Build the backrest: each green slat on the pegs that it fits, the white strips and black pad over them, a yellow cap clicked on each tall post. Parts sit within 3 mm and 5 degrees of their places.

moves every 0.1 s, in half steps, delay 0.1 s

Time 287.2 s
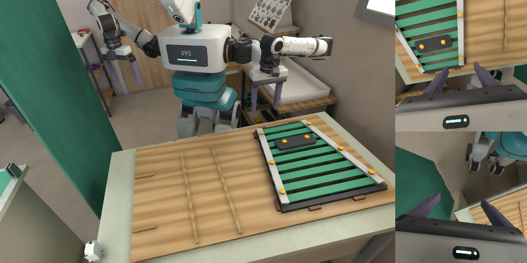C540 R404617490500600501592500461128e372546558 L555637442500600500401500487080e616592479

hold
hold
hold
hold
hold
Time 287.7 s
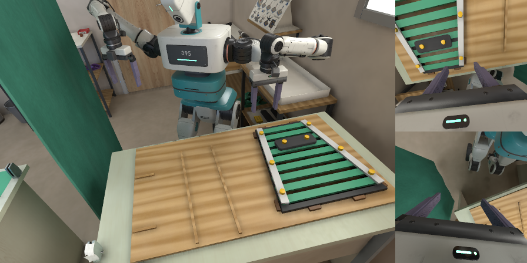C540 R404617490501600501592500461128e372546558 L555637442500600500401500487080e616592479

done
